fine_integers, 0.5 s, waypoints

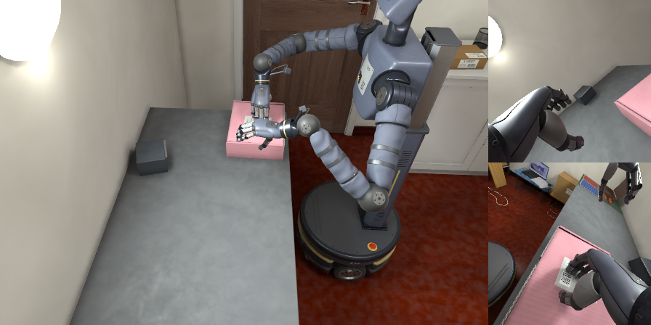R 480 -8 898, -13 -7 -99, 13 99 -9, 39, tips 15 20 124, 21 74 125, 4 75 126, -13 75 121, -28 77 109. L 537 276 1007, 49 -10 -87, -85 17 -50, 69, tips 15 -4 124, 21 -89 125, 4 -89 125, -13 -89 122, -27 -92 108. Base. Camera 518 1270 1879, 3 -71 -70, -100 -5 1
48044,-836,89786,-2022,-30044,1259,3948,1480,1993,12386,2107,7418,12535,410,7464,12606,-1280,7454,12143,-2757,7682,10936,53720,27648,100655,-17518,21281,-5719,6944,1476,-443,12428,2100,-8884,12514,408,-8890,12484,-1294,-8930,12171,-2745,-9151,10839,0,0,0

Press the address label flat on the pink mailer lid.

46167,-814,89097,-1974,-29917,1458,4059,1498,2065,12390,2104,7368,12533,410,7564,12706,-1286,7528,12137,-2799,7631,10936,53755,27634,100623,-17539,21284,-5704,6928,1482,-465,12425,2096,-8905,12513,413,-8865,12486,-1290,-8905,12170,-2800,-9111,10842,-8,0,-2
